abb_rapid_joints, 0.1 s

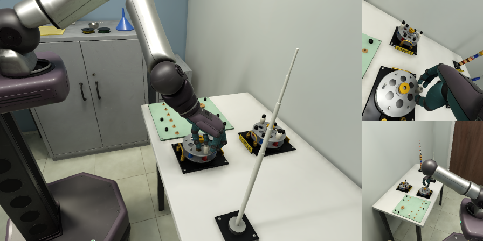R joints 9 65 -57 100 114 46 -90, 458 -387 70, 0 0 -100, 83 -56 0, 25, tips 15 26 125, 24 67 126, 6 67 125, -9 40 65, -21 40 59. Torso joints 662. Base. Camera 151 -760 486, 42 71 -57, 87 -48 4
MoveAbsJ [8.6,65.4,-56.8,100.0,113.5,45.8,-90.3], vmax, fine, tool0;
g_MoveTo 25.5;
Set_thumb [15.0,26.2,124.5];
Set_index [24.4,66.8,125.9];
Set_middle [5.8,66.6,125.3];
Set_ring [-9.4,39.9,65.4];
Set_little [-21.4,39.9,58.9];
Set_torso [662.3];
Set_base [0.0,0.0,0.0];

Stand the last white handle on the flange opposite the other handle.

MoveAbsJ [4.8,61.5,-58.6,102.7,110.1,44.8,-87.4], vmax, fine, tool0;
g_MoveTo 25.4;
Set_thumb [14.9,26.4,124.5];
Set_index [24.4,66.9,125.9];
Set_middle [5.8,66.6,125.4];
Set_ring [-9.4,39.9,65.6];
Set_little [-21.4,38.9,59.6];
Set_base [0.1,0.0,0.0];
